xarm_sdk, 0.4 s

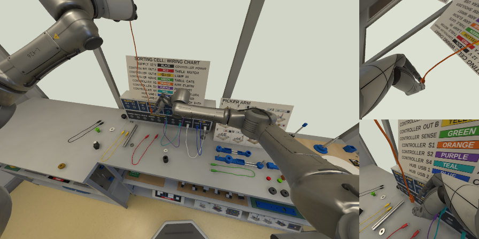R 723 129 1017, -11 63 -77, 99 17 0, 17, tips 15 27 134, 16 74 136, 7 47 81, -11 43 72. L 750 170 1474, 99 10 -8, -10 100 -1, 0, tips 17 -40 134, 17 -61 136, 7 -49 67, -12 -47 60. Base. Camera 139 -2 1500, 72 -3 -70, -3 -100 0
right.set_servo_cartesian([722.8, 129.3, 1017.3, -179.8, -39.9, 99.6])
right.set_gripper_position(141)
right.move_thumb(14.7, 27.2, 134.0)
right.move_index(16.1, 74.4, 135.7)
right.move_middle(7.0, 46.9, 80.6)
right.move_ring(-11.0, 43.1, 71.6)
left.set_servo_cartesian([750.1, 169.5, 1473.6, -174.5, 85.4, -168.8])
left.set_gripper_position(0)
left.move_thumb(16.7, -39.7, 134.4)
left.move_index(17.1, -61.2, 136.2)
left.move_middle(7.1, -48.6, 67.0)
left.move_ring(-11.6, -47.3, 60.2)
base.move(0.0, 0.0, 0.0)

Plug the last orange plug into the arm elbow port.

right.set_servo_cartesian([730.4, 143.7, 1016.6, -179.6, -39.9, 109.6])
right.set_gripper_position(144)
right.move_thumb(14.9, 27.0, 134.1)
right.move_index(16.2, 74.9, 135.4)
right.move_middle(6.9, 47.7, 80.3)
right.move_ring(-11.0, 43.4, 71.8)
left.set_servo_cartesian([750.4, 169.9, 1473.4, -174.4, 85.4, -168.7])
left.move_thumb(19.8, -56.2, 128.5)
left.move_index(20.4, -43.4, 129.3)
left.move_middle(7.0, -48.6, 67.0)
left.move_ring(-11.6, -47.2, 60.3)
base.move(-0.1, 0.0, 0.0)
